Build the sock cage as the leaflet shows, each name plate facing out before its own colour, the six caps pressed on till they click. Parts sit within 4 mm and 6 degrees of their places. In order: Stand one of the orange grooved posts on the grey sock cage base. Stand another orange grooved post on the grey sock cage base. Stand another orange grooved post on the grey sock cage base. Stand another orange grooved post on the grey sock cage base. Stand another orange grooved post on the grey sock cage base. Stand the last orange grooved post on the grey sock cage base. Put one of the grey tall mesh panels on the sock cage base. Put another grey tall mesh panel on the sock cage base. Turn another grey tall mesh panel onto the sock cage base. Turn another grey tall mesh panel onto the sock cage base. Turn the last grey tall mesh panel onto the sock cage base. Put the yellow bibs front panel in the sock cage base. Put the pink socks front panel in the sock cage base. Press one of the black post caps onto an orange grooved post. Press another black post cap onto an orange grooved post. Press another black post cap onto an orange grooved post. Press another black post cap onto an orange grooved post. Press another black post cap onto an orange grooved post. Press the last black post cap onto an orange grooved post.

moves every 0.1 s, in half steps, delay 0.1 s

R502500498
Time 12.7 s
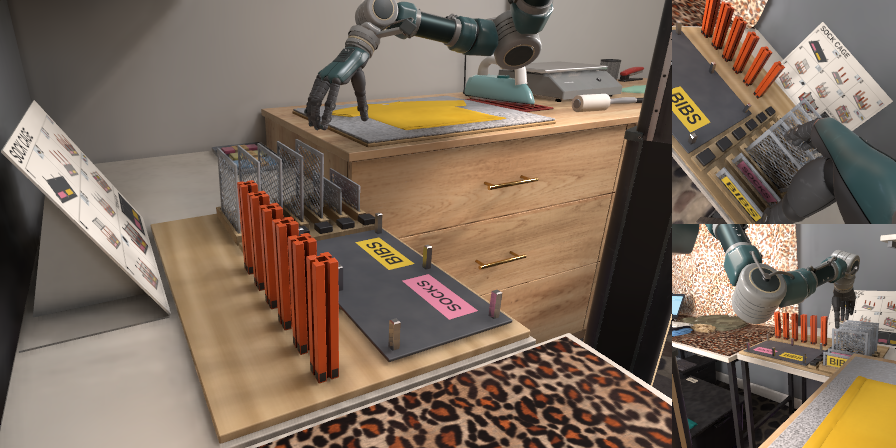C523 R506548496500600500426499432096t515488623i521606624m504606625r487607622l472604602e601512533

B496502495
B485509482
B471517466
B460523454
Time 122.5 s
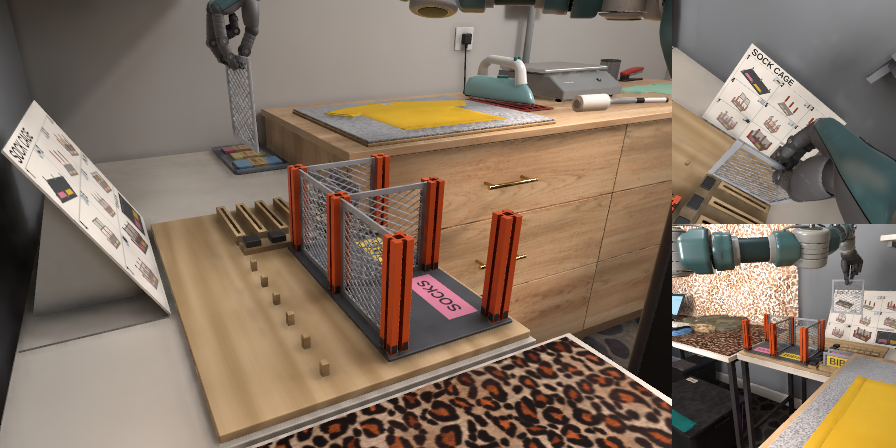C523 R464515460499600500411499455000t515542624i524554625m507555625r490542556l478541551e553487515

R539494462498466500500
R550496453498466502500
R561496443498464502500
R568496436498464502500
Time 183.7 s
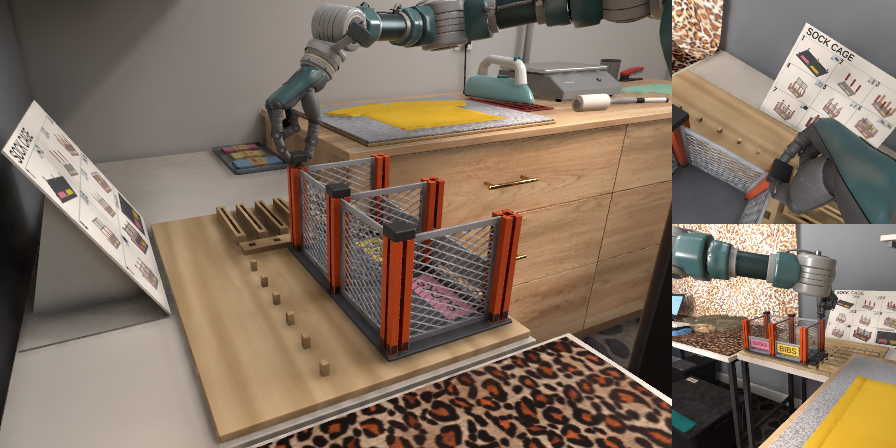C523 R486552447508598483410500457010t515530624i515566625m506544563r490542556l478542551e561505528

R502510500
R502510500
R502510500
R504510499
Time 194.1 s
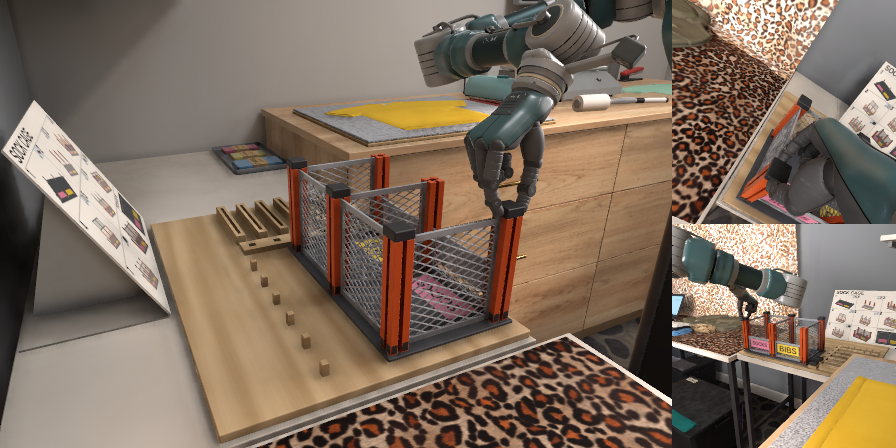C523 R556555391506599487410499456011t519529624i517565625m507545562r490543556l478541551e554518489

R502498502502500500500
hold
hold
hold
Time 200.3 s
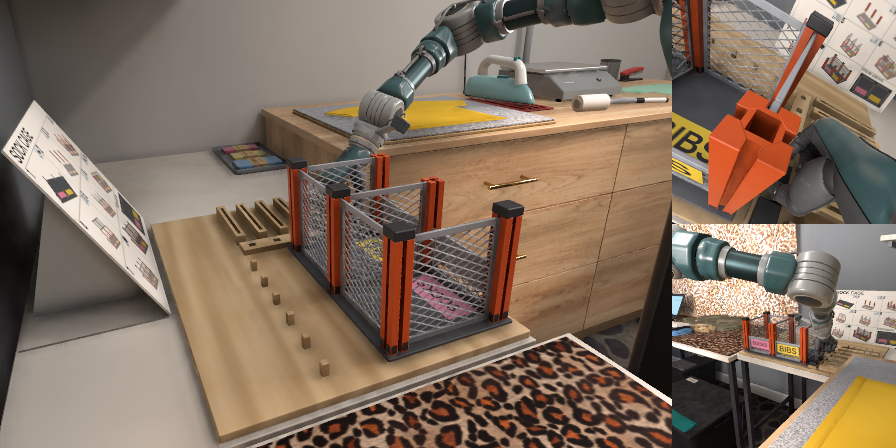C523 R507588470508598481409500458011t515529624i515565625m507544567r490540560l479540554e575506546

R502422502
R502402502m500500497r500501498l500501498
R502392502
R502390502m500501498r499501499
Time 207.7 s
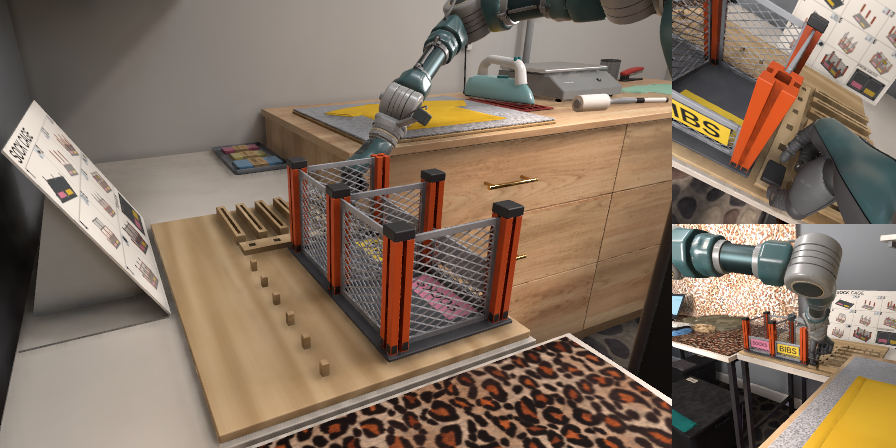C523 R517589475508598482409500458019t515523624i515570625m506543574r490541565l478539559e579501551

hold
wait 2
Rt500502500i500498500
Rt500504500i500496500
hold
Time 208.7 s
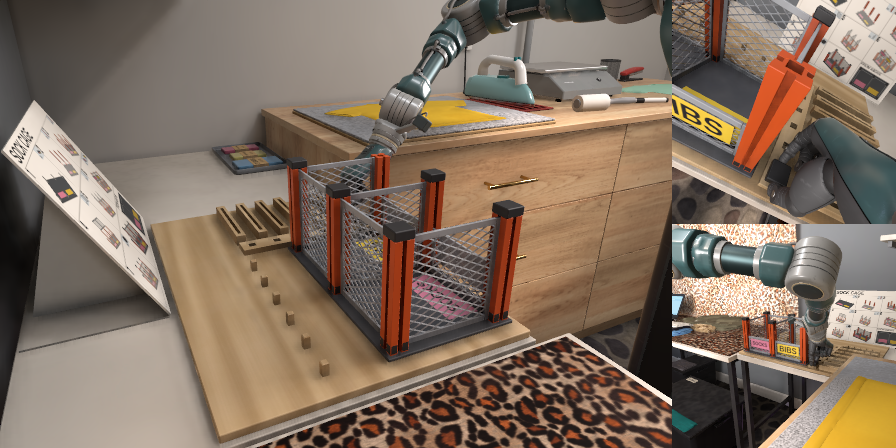C523 R517591475508598482409500458013t515527624i516567625m506543574r490541565l479539559e579501551

Rt503532488i505469487
Rm500500497r500500497
Rt503531487m500500497r500500497l500500498
R502496500m500500497l501500498
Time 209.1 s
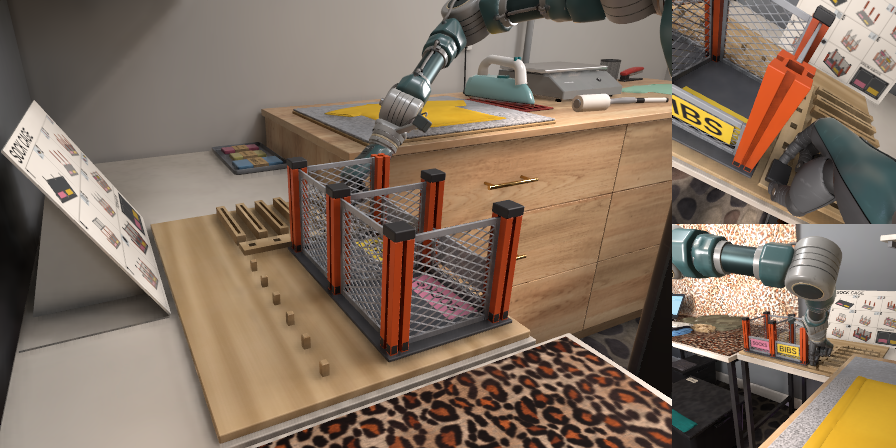C523 R517591475508598482409500458011t515529624i515565625m507543570r490541561l479539556e579501551

R502484500i506470487m500500497r500500497l501501498
R504468499t503530488m500500497l500501498
R504442499m500500497r500501497l500500498
R502420502m500500497l500500498
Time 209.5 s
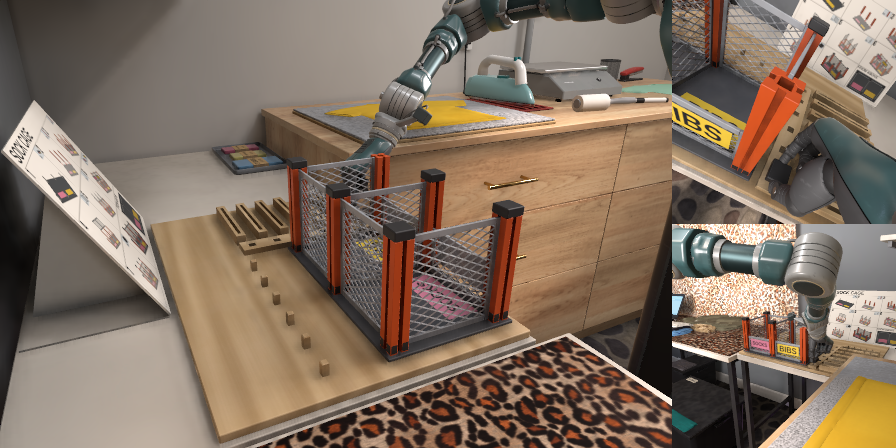C523 R517584475508598482409500458010t515529624i515565625m507543566r490541558l479540553e580498552

R500406502
R503400504
R503396504m500501499r499501499l500501499
R504398499498500500500
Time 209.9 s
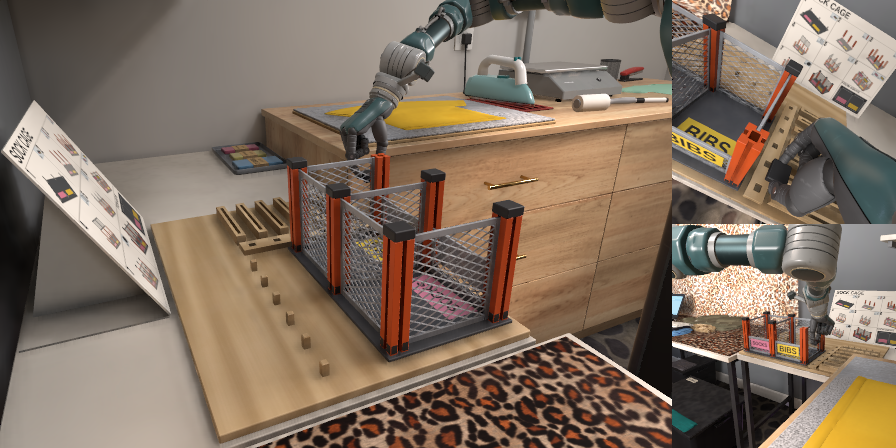C523 R517563476508598482409500458011t515529624i515565625m507544564r490542557l479541552e585490557

R508404487
R514414472
R522452453
R528494442
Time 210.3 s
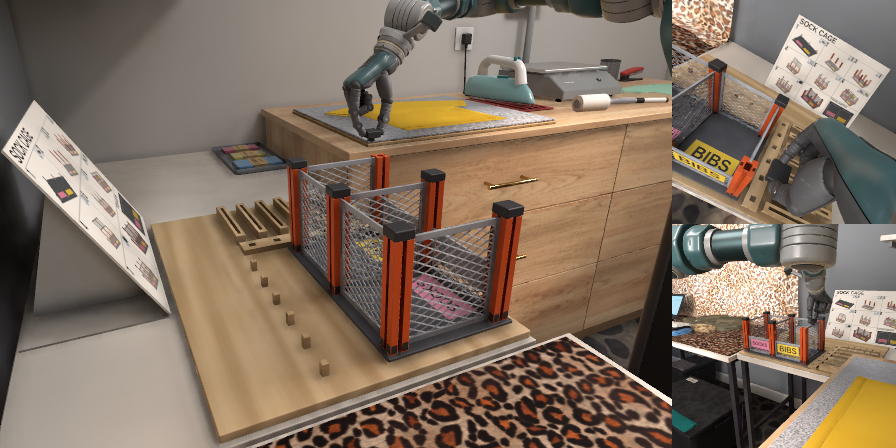C523 R520546471508598481409499458011t515529624i515565625m507544563r490542556l478541551e586489557

R522520457
R511526478
R505518493
hold
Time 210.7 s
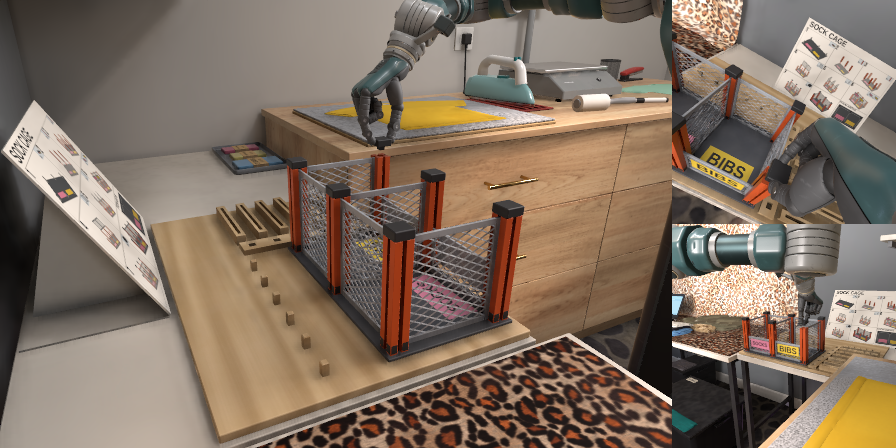C523 R522550464508598481409499458011t515529624i515565625m507544563r490542556l478541551e583492555

hold
hold
R502502498502498500500
R502504498504496499500
R502506498506496501500
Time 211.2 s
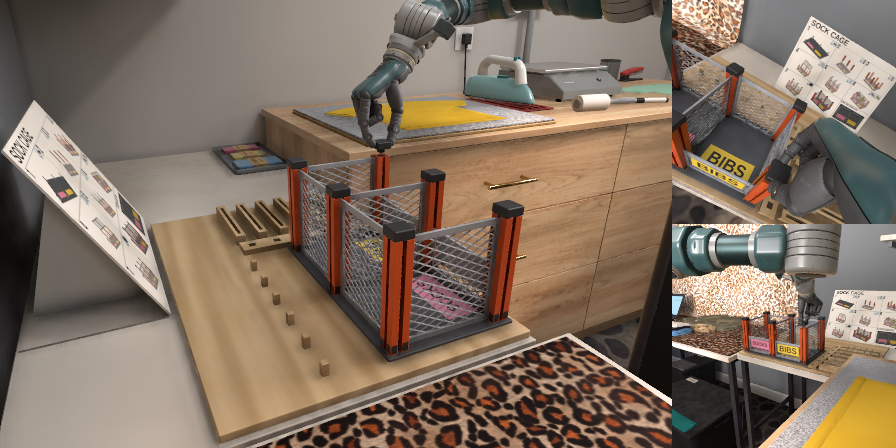C523 R522551464509598482410500457011t515529624i515565625m507544563r490542556l478541551e582492555

R504508497
R504510497
R504510499
R504512499
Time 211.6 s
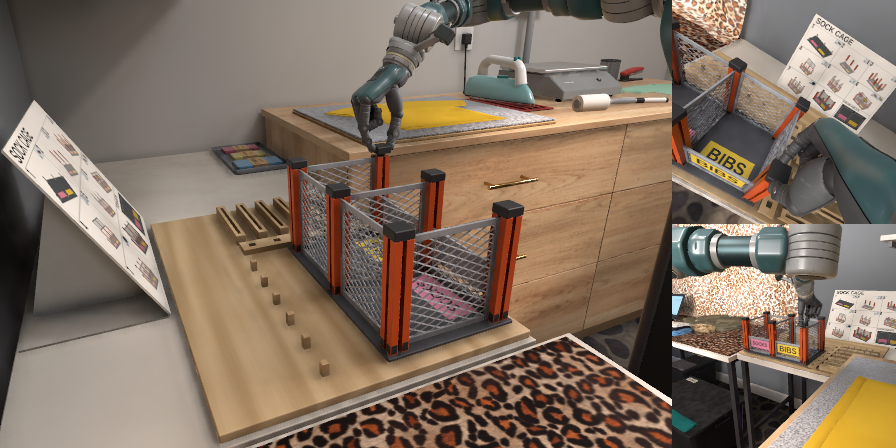C523 R522553464508598484410500456011t515529624i515565625m507544563r490542556l478541551e582493554

R502512500
R504512499
R504516499
R504520499
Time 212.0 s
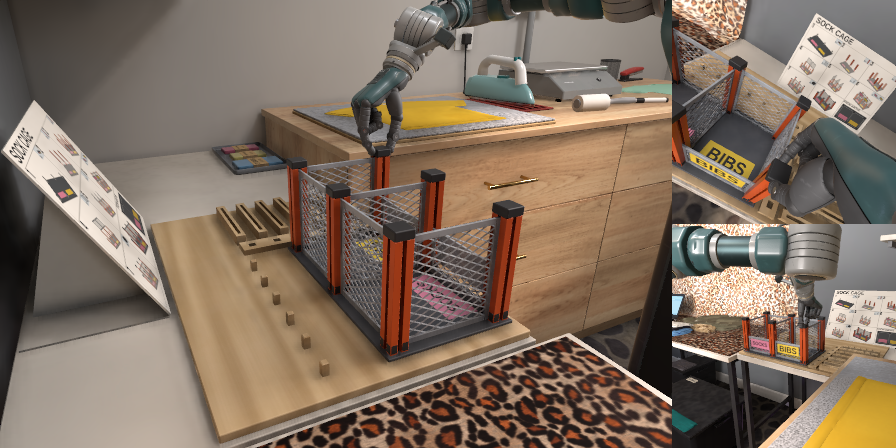C523 R522554464507598484410499456011t516529624i515565625m507544563r490542556l478541551e582493554

R504524499
R504528501
R504534501
R500500500502500498500
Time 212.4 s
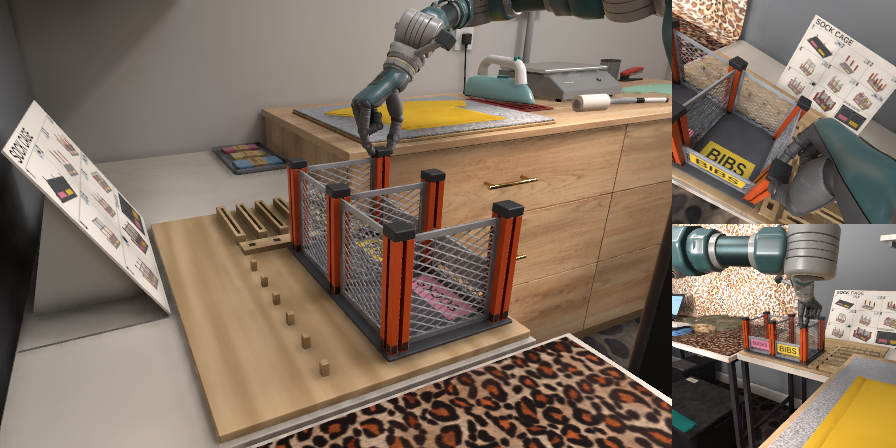C523 R522554464507598483410498456011t516529623i515565624m507544563r490542556l478541551e582493554

hold
hold
hold
R506502499
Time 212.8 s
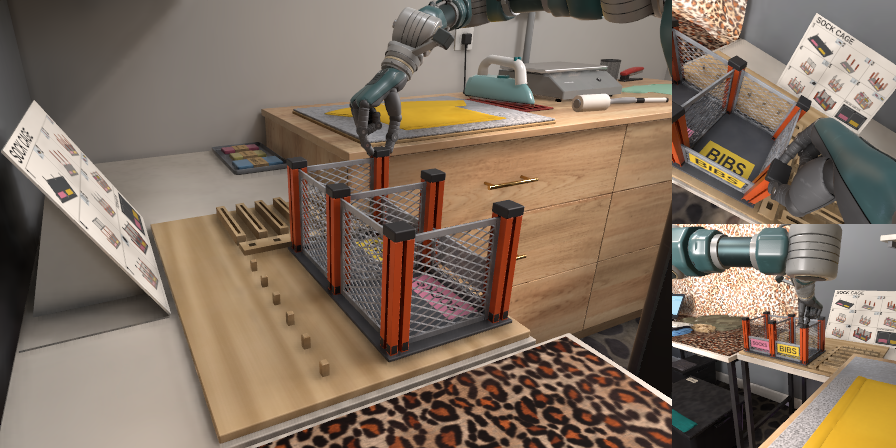C523 R522554464508598484410500456011t516529624i515565625m507544563r490542556l478541551e581493554

hold
R504500501t501518495i503483495
R504498501t500502500i500498500
R504496501502500498500t500499500i500501500
R504494499t500499500i500501500
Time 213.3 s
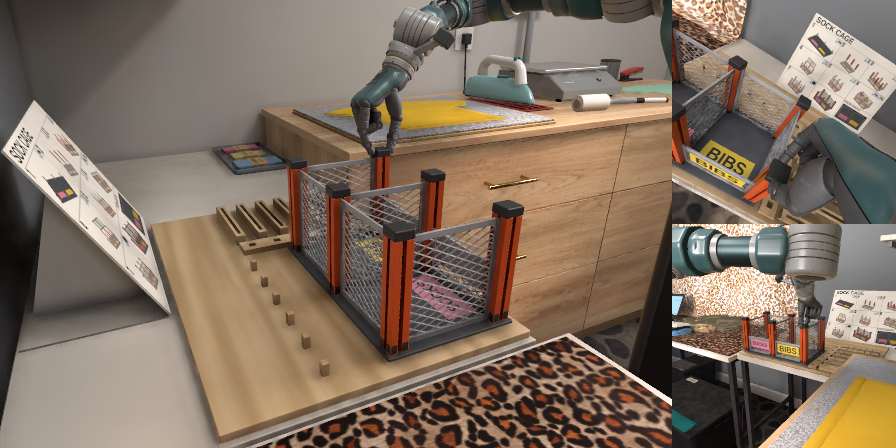C523 R522554464508598484410500456013t516527624i515566625m507544563r490542556l478541551e582493554

R504490499t500499499i500501499
R504478499t500498500i500502500
R504458501t500491500i500509500m500499504r500499502l500499502
R505434505t500490501i500509501m500500506r500499504l500499503
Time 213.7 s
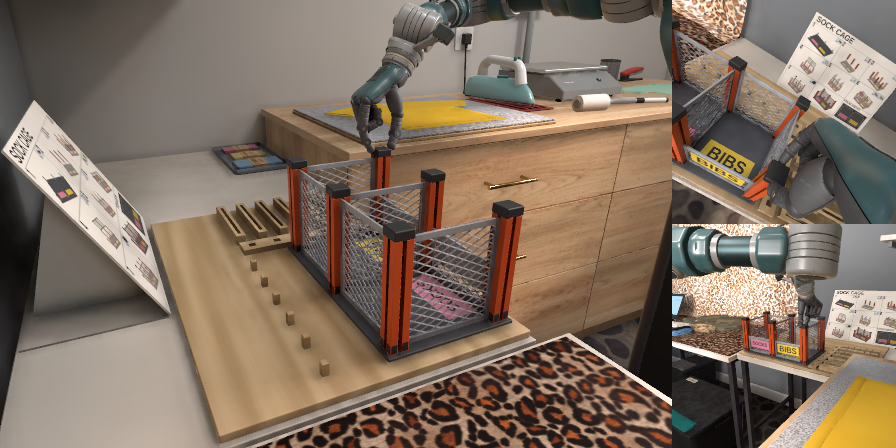C523 R522551465509598484410501456016t516525624i515569625m507544563r490542556l478541551e582492554

R508418513i500506500m500500506
R513414524t499497500m500500506r500499506l501499505
R516414530m500500505
R517418532r500500505l501499504
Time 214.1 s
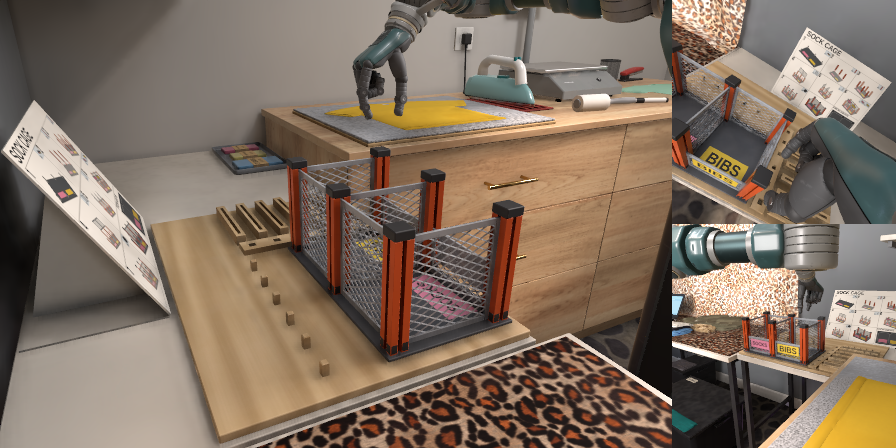C523 R524533469509598484410501456029t515516624i515577625m507544571r490540562l478539556e587487558

R514432528500500500500r500500502
R511452519r500500502
R508472511m500500501
R505488503
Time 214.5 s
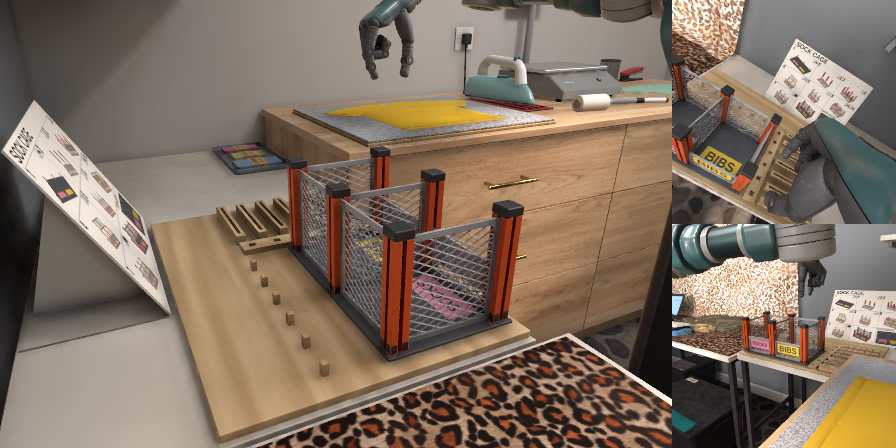C523 R526520474508598484410501456029t515517624i515577625m507544574r490540566l479539559e591484560

hold
hold
hold
hold
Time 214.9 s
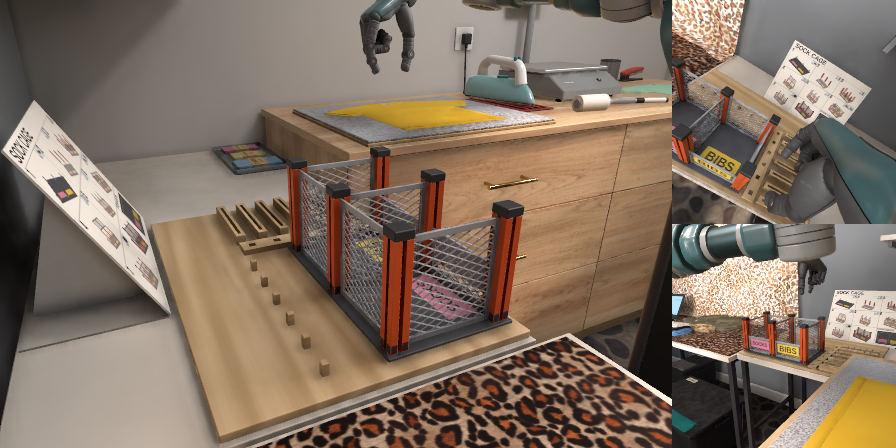C523 R526520474509598484410501456029t515517624i515577625m507544574r490540566l479539559e591484560

hold
hold
hold
hold
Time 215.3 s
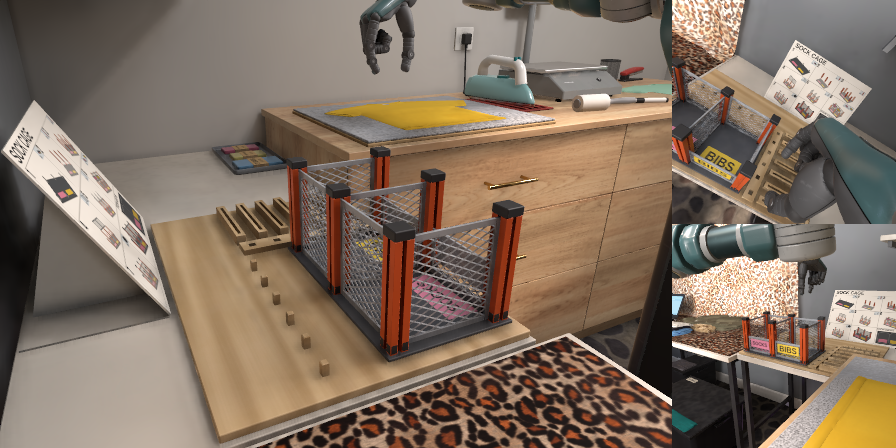C523 R526520474509598484410501456029t515517624i515577625m507544574r490540566l479539559e591484560

hold
hold
hold
hold
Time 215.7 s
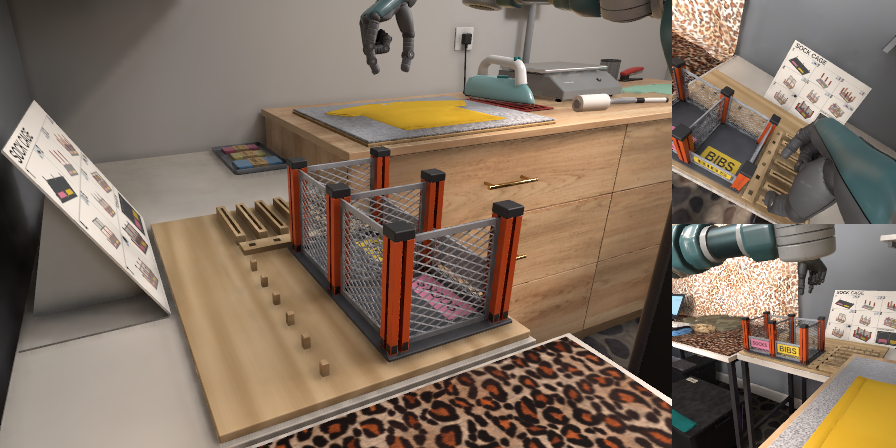C523 R526520474509598484410501456029t515517624i515577625m507544574r490540566l479539559e591484560

done
